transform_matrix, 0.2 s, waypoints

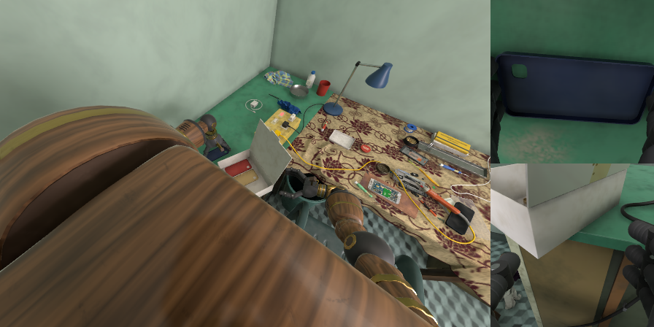R 499 106 770, -28 93 -21, 95 31 9, 98, tips 0 -59 145, 23 57 146, 0 57 147, -23 57 147. L 432 519 734, 2 0 -100, -95 31 -2, 126, tips 0 80 143, 23 -73 146, 0 -74 147, -23 -73 147. Camera 103 42 1498, 41 33 -85, 63 -78 0
right matrix: -0.155 0.946 -0.285 0.499 0.175 0.310 0.934 0.106 0.972 0.095 -0.214 0.770; gripper: 0.098; thumb: 0.000 -0.059 0.145; index: 0.023 0.057 0.146; middle: 0.000 0.057 0.147; ring: -0.023 0.057 0.147
left matrix: -0.309 -0.951 0.020 0.432 -0.951 0.309 -0.003 0.519 -0.003 -0.020 -1.000 0.734; gripper: 0.126; thumb: 0.000 0.080 0.143; index: 0.023 -0.073 0.146; middle: 0.000 -0.074 0.147; ring: -0.023 -0.073 0.147

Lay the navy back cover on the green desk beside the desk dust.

right matrix: -0.154 0.946 -0.285 0.500 0.176 0.310 0.934 0.107 0.972 0.094 -0.215 0.769; gripper: 0.099; index: 0.023 0.058 0.146; middle: 0.000 0.058 0.147
left matrix: -0.310 -0.950 0.021 0.431 -0.951 0.310 -0.004 0.520 -0.002 -0.021 -1.000 0.732; gripper: 0.121; thumb: 0.000 0.071 0.147; index: 0.023 -0.065 0.149; middle: 0.000 -0.071 0.147; ring: -0.023 -0.070 0.148
